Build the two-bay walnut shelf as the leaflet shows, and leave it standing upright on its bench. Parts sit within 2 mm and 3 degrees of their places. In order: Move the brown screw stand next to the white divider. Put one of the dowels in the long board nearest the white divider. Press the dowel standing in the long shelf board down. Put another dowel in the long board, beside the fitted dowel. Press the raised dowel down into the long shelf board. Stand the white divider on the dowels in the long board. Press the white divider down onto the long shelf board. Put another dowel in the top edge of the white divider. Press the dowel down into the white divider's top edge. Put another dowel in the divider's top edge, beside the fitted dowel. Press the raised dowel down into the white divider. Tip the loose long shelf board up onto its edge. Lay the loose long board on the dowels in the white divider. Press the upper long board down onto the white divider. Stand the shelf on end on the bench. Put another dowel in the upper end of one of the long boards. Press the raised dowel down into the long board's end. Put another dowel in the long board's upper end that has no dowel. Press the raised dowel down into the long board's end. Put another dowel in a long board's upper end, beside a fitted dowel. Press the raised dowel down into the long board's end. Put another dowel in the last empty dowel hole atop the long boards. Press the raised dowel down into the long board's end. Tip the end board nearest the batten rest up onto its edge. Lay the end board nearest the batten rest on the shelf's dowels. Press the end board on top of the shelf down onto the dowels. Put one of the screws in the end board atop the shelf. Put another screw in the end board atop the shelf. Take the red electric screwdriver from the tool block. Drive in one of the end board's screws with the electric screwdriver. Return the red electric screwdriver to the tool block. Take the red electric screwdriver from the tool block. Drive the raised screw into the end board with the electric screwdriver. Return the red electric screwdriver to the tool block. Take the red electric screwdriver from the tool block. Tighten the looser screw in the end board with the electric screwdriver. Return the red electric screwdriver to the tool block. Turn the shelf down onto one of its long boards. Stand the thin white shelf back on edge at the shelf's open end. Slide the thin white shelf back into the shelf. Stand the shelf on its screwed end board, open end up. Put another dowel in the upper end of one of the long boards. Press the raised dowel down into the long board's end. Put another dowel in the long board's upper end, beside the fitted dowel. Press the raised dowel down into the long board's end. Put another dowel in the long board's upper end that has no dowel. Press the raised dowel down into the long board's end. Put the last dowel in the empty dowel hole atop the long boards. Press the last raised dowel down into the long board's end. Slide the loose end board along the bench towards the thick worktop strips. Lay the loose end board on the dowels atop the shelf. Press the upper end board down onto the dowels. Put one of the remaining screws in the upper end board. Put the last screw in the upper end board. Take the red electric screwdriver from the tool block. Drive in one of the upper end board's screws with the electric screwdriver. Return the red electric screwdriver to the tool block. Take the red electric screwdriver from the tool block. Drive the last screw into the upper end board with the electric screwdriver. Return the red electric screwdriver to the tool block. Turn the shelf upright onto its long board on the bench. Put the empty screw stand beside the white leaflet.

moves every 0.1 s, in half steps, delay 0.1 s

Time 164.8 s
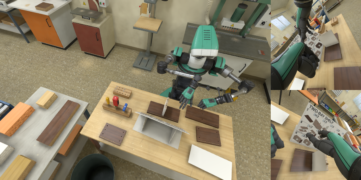C552 R615741403494600492438490422033t568592583i527635605m505644612r483617617l466589605e571717481 L647749398469595499595531504000t521456580i518452625m506456574r490459566l478461560e755728439

Rt495503499i498498502m499497502r501509493l499512492
Rt498489509i492471521m499467518r501485510l500498501
Rt490475513i490437527m500419509r503442514l504473512
Rt479462509i493423518m501407475r506409486l512435500
